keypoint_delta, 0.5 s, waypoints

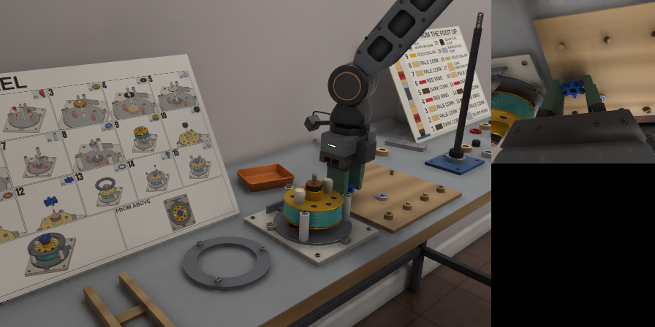R 181 334 747, 0 100 -1, 74 1 68, 35. Base. Camera 1119, 0 36 93, 100 1 0

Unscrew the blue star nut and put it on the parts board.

R500515500491500493506500506 B500500500
